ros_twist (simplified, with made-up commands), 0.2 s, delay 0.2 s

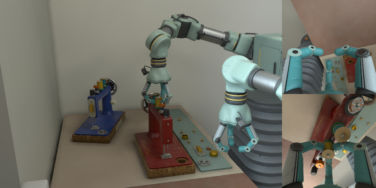R 523 -41 212, 0 0 -100, -100 -3 0, 24, tips 0 -21 132, 16 9 132, -17 10 132. L 359 302 167, 0 0 -100, 95 30 0, 33, tips 0 24 133, 21 -12 132, -21 -12 132. Base. Camera 711 1112 600, -10 -95 -29, -99 11 -3

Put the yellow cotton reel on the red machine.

right_twist: {linear: {x: -0.002, y: -0.001, z: 0.040}, angular: {x: 0.00, y: 0.00, z: 0.00}}
right_gripper: {position: 0.027}
right_thumb: {thumb_x: 0.000, thumb_y: -0.005, thumb_z: 0.001}
right_index: {index_x: 0.004, index_y: 0.007, index_z: 0.002}
right_middle: {middle_x: -0.004, middle_y: 0.006, middle_z: 0.001}
left_twist: {linear: {x: 0.000, y: 0.000, z: 0.000}, angular: {x: 0.00, y: 0.00, z: 0.00}}
left_gripper: {position: 0.033}
left_thumb: {thumb_x: 0.000, thumb_y: 0.000, thumb_z: 0.000}
left_index: {index_x: 0.000, index_y: 0.000, index_z: 0.000}
left_middle: {middle_x: 0.000, middle_y: 0.000, middle_z: 0.000}
cmd_vel: {linear: {x: 0.000, y: 0.000}, angular: {z: 0.00}}
